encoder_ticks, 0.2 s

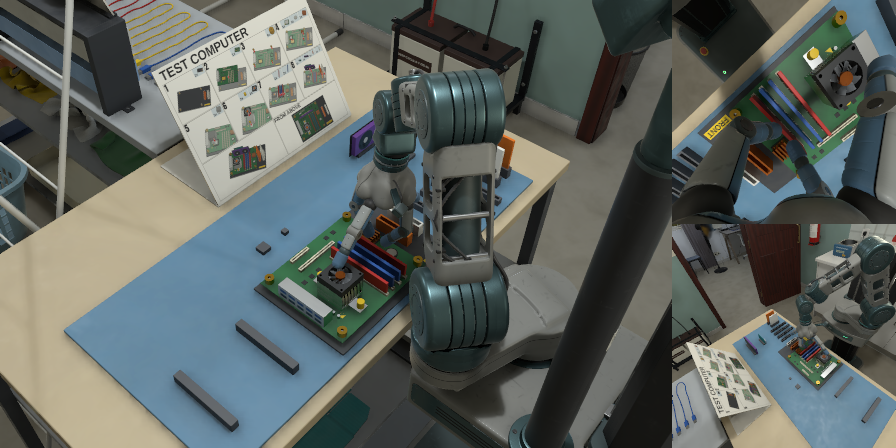R joints -73 113 17 117 -9 51 -38, 379 -17 101, 0 13 -99, 100 8 1, 16, tips 0 -17 158, 124 0 138, 0 17 157, -124 0 138. Torso joints 579. Base. Camera -167 724 1070, 46 -52 -72, -75 -66 1
1221,3329,2239,3379,1944,2625,1620,16,0,-17,158,124,0,138,0,17,157,-124,0,138,579,0,0,2048

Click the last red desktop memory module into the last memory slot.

1230,3330,2250,3394,1941,2602,1654,16,0,-18,157,124,0,139,0,18,157,-123,0,138,578,0,0,2048
